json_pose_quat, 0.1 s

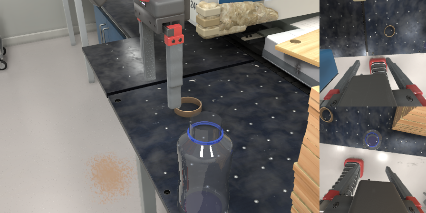R 580 -415 1223, 0 0 -100, 0 -100 0, 80. L 710 77 1224, 0 0 -100, 0 -100 0, 80. Camera 403 -837 1484, 32 77 -55, 91 -40 -4
{"right": {"position": [0.580, -0.415, 1.223], "rotation": [0.001, -1.000, 0.000, 0.000], "gripper": 0.080}, "left": {"position": [0.710, 0.077, 1.224], "rotation": [0.001, -1.000, 0.000, 0.001], "gripper": 0.080}}

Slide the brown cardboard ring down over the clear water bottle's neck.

{"right": {"position": [0.580, -0.415, 1.224]}, "left": {"position": [0.711, 0.078, 1.224], "rotation": [0.002, -1.000, 0.000, 0.002]}}
